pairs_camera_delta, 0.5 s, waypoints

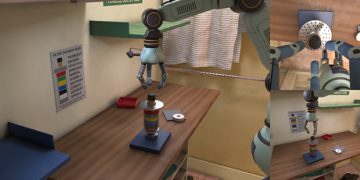R 65 -22 1067, 1 95 33, 79 -21 58, 46, tips 0 -31 146, 27 15 146, -27 15 146. Base. Camera 599, -1 -94 -34

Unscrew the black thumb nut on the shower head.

position x=+0 y=+4 z=+2 rotation rx=+0.6 ry=+3.6 rz=+1.4 grip=-9 thumb thumb_x=+0 thumb_y=+2 thumb_z=+0 index index_x=-3 index_y=-1 index_z=-1 middle middle_x=+3 middle_y=-1 middle_z=-1 | base forward=+0 left=+0 turn_left=+0.0
